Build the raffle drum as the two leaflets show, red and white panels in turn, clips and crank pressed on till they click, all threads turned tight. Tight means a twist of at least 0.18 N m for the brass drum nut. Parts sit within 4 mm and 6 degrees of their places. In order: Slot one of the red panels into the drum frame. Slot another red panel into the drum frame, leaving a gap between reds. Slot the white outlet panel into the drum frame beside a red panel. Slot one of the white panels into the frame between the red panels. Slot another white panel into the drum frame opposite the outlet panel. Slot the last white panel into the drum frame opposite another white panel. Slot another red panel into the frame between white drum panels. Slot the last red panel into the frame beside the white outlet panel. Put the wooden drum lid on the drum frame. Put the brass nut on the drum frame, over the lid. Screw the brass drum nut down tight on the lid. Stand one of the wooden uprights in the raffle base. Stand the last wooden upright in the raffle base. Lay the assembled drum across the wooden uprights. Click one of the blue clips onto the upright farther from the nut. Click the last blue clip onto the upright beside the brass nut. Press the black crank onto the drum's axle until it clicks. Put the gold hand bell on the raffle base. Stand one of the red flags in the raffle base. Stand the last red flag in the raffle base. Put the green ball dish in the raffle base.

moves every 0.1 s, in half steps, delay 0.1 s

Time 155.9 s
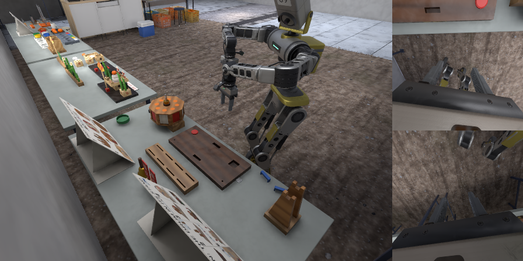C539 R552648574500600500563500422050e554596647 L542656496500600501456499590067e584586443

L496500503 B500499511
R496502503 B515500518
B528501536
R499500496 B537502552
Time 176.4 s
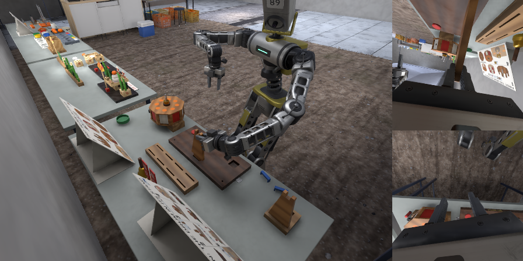C539 R525648537500600500584500446050e505596607 L501654435441538571423501436014e595620431

L500490500
hold
hold
hold
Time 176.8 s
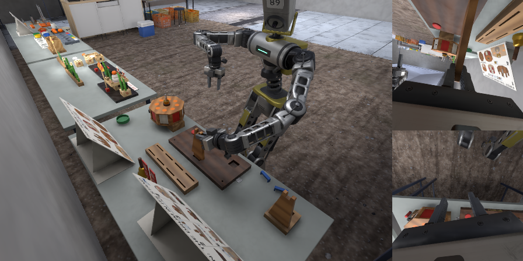C539 R525648537500600500584500446050e505596607 L501652435441539571423501436014e596619430

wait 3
L500502500
L500506500
L498510498
L498510498
L500510500
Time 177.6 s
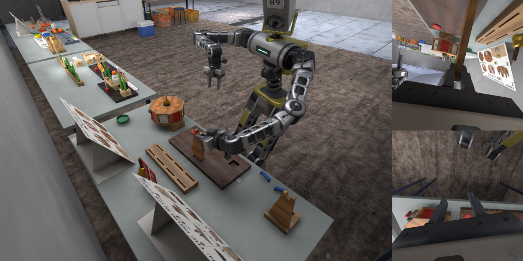C539 R525648537500600500584500446050e505596607 L501654434441539571423501436014e595620431

L502510500
L504512497
L502514498498498498500
L498516502495498495500
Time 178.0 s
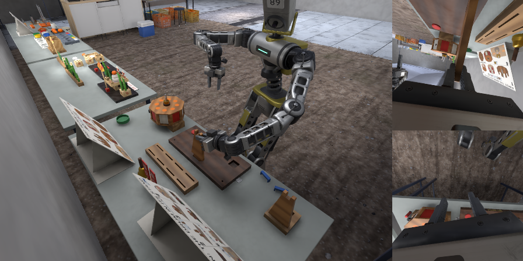C539 R525648537500600500584500446050e505596607 L501654434441538571423500436014e594620431

L495516507493500493500
L493518507491500493500
L495518507491500493500
L501502496502500502500
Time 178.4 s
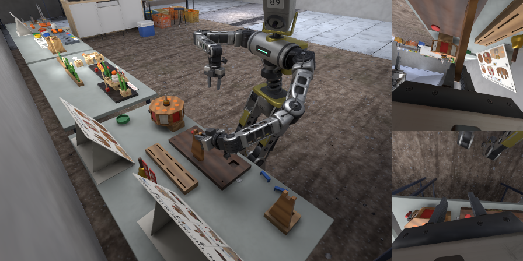C539 R525648538500600500584500446050e505596607 L500654435441542569424500435014e595619431

hold
hold
L498502502
hold
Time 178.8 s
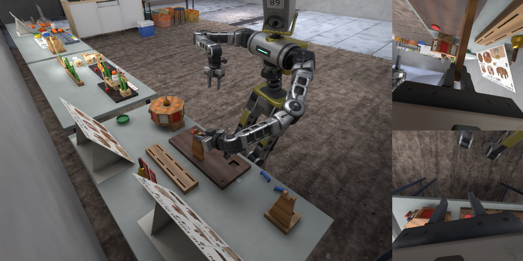C539 R525648537500600500584500446050e505596607 L500654435441541570424501435014e595620431

hold
L504496497502500502500
L507490495505500503500
L506488497
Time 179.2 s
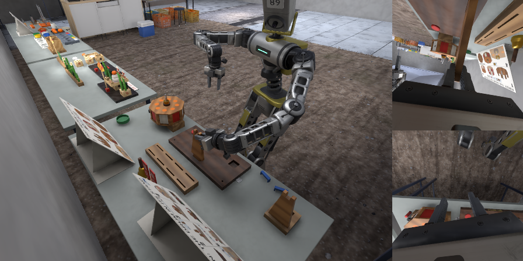C539 R525648537500600500584500446050e505596607 L500654435441541570424501435014e595620431

L502494500
L500498500500500502500
hold
hold
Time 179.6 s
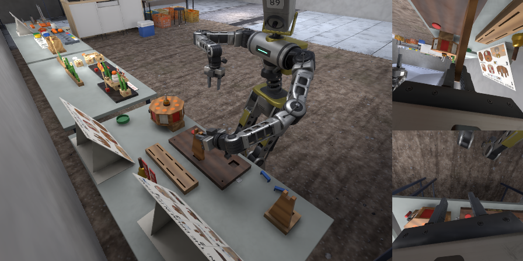C539 R525648537500600500584500446050e505596607 L501653435441539571424501435014e596620430

hold
hold
L498502500505500505500
L498504500510500508500
L500504500507500507500
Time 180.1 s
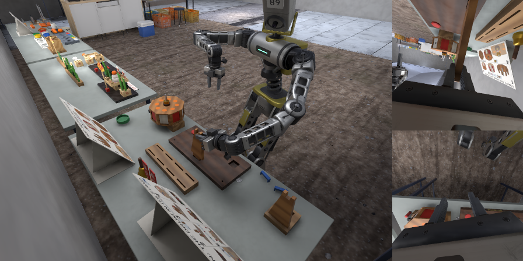C539 R525648537500600500584500446050e505596607 L501653435440535571424500435014e595620431

L500502500
hold
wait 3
L502500502502502500500
L502504502
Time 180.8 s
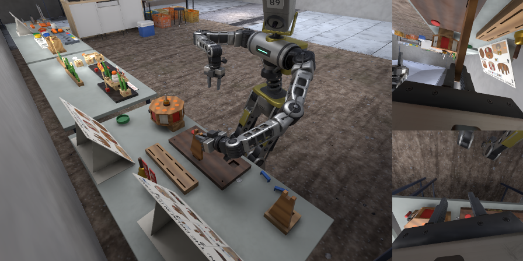C539 R525648537500600500584500446050e505596607 L501653434439533572424500435014e595622432

L500506500
L501504496
L503502495
L502502500498500498500
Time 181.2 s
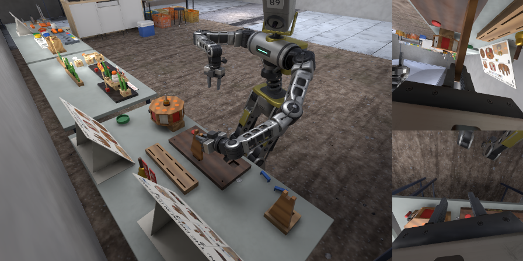C539 R525648537500600500584500446050e505596607 L501654434440532573423500436014e594622432

L497504505495500497500
L493504507493500495500
L493502509493500495500
L493502509493500495500
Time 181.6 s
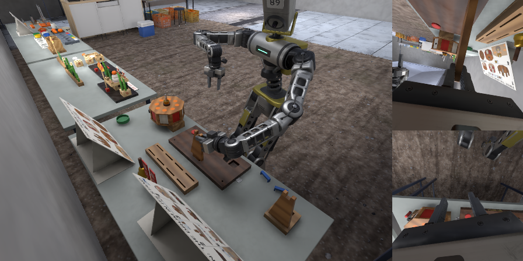C539 R525648537500600500584500446050e505596607 L500655435440536572423500436014e594621432

L493504507495500495500
L493504507495500495500
L495504507495500497500
L495504507497500496500
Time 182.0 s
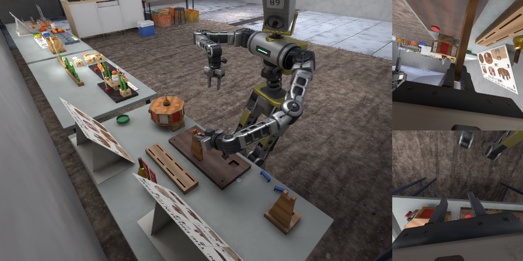C539 R524648537500600500584500446050e505596607 L499656437442541570423500436014e594620432

L497504505
L498502502500500500500
hold
hold
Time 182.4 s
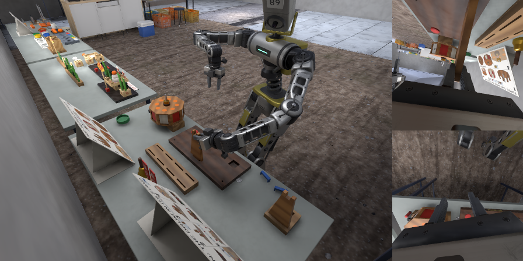C539 R525648537500600500584500446050e505596607 L498657437443544569423500436014e593620432

hold
L500502500
L500506500
L500510502
L500508502
L500506500
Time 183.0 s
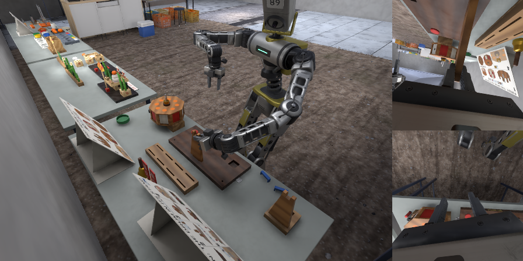C539 R525648537500600500584500446050e505596607 L498658437442544569423500436014e593621432

L500506500
L500508500
L500508502
L498512502
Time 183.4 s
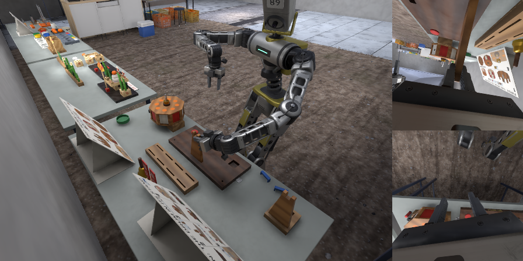C539 R525648537500600500584500446050e505596607 L498659437442543569423500436014e592621433

L498514502
L500500500
hold
hold
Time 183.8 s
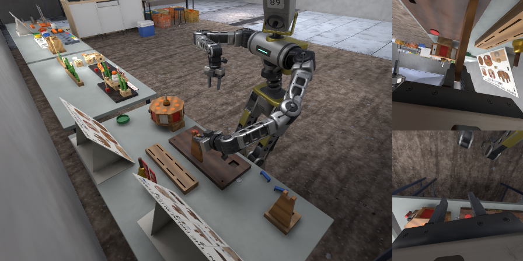C539 R525648537500600500584500446050e505596607 L498659437442543569423500436014e592621433

hold
hold
hold
L498502502500500500516
hold
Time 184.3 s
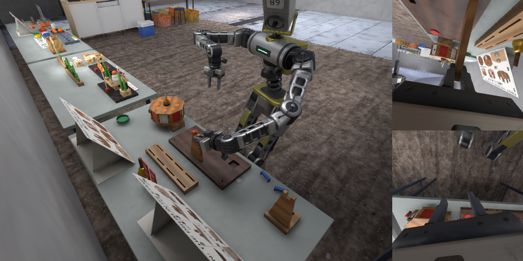C539 R525648537500600500584500446050e505596607 L498659437442543569423500436014e593621433

hold
hold
L502488500
L500468500
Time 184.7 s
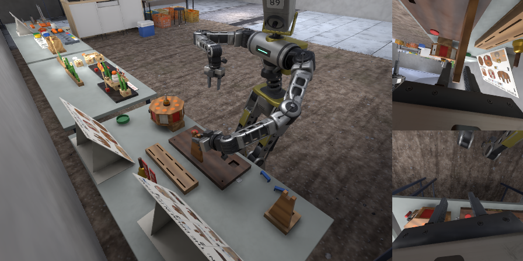C539 R525648537500600500584500446050e505596607 L498659438442543569423500436030e593622433

L500450498498500498500
L501438496
L514434485493500495503
L529440469486500488500
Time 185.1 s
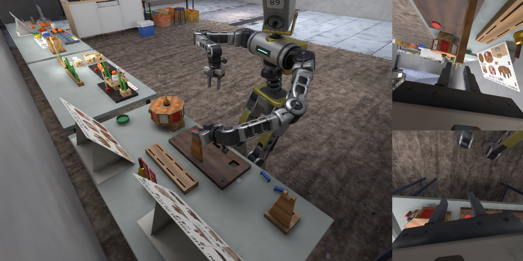C539 R525648537500600500584500446050e505596607 L499648437443545569423500436030e595618430

L550454449477500482500
L569470429469500475500e534442472
L581482415467500471500e532442476
L586488408464500470500
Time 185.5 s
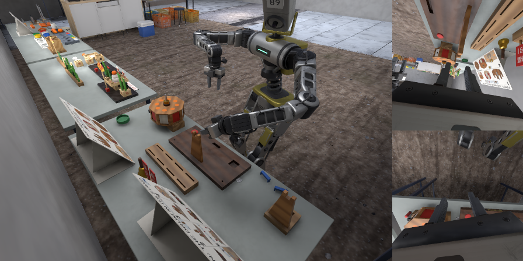C539 R525648537500600500584500446050e505596607 L511639425451565558423500436033e602608425

L587494406462500470503
L587496406462500470500
L587498406464502470504
L587500404464502470500
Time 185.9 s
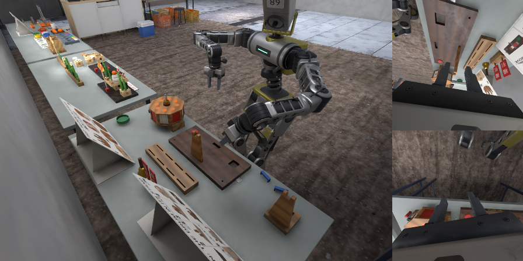C539 R525648537500600500584500446050e505596607 L530637405469587537423500436037e608599422

L587502406464500470500
Re500500498 L589502405462500470500e520474497
L589504403462500470500
L589504403462500470500
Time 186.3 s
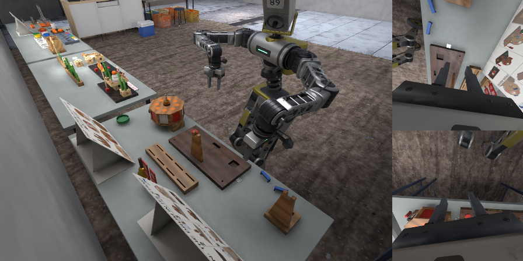C539 R525648537500600500584500446050e505596607 L549637384490599512423500436037e612593421

L589508403462500470500
L587514406462502470500
L577522416467502473500
L561532433472500476500
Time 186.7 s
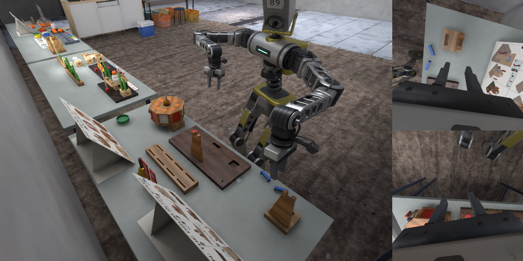C539 R525648537500600500584500446050e505596607 L569639364512598485423500436037e615592420

L541534454479500483500
L521528478488500492500
L507518493
hold
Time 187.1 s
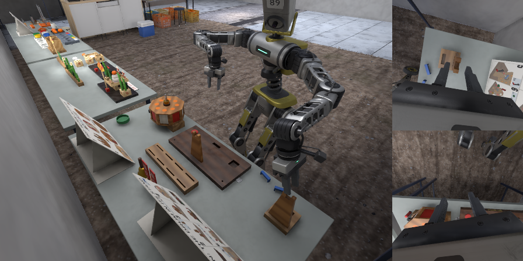C539 R525648537500600500584500446050e505596607 L577646356522594474423500436037e617594420

hold
hold
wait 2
L500518500
L500536500e500506500
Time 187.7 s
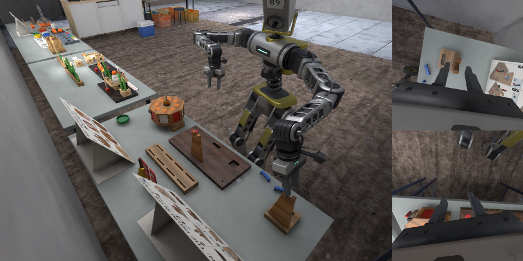C539 R525648537500600500584500446050e505596607 L577646356522594474423500436037e617595420

L500550498e498510502
L500552498
L502548500
L500538500
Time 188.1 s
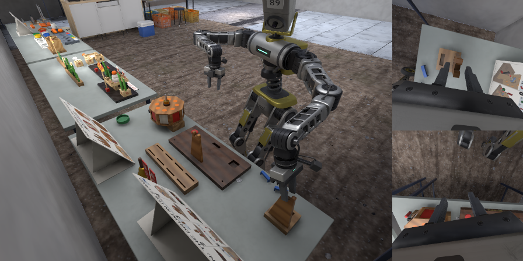C539 R525648537500600500584500446050e505596607 L577656356522594474423500436037e616597420

L500524500
L500512500
hold
hold
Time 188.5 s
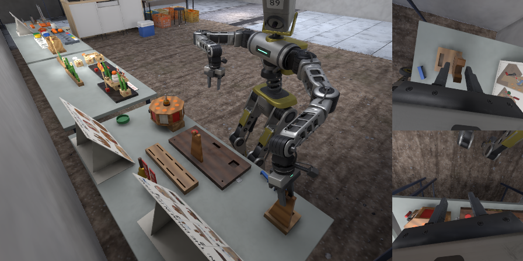C539 R525648537500600500584500446050e505596607 L577662356522594474423500436037e616600420

L500500500500500500463
hold
hold
hold
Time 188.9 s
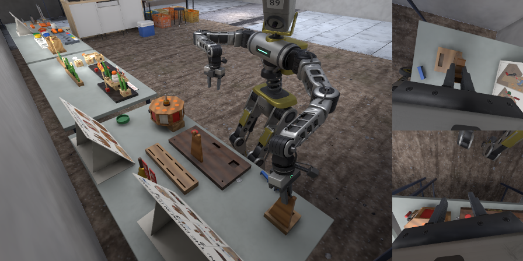C539 R525648537500600500584500446050e505596607 L577662356522594474423500436013e616600420

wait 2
L500476500
L498448502
L497416507
L496398511
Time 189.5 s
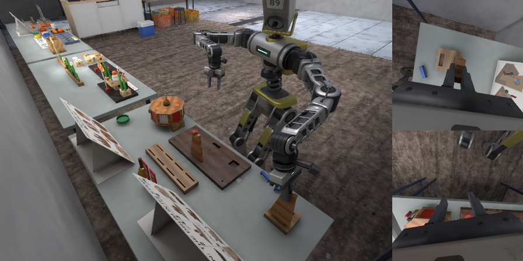C539 R525648537500600500584500446050e505596607 L577656356522594474423500436014e617598420

L491386518502500502500
L484384527
L477390543502500502500e499458504
L472400560e496460503
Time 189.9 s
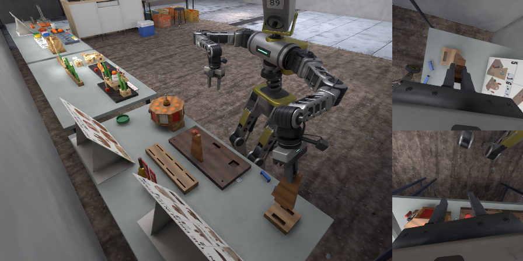C539 R525648537500600500584500446050e505596607 L575633360521594475423500436014e618590420

L465418577502500502500e496470503
L459436590
L452460600502498502500
L448480608e487488504
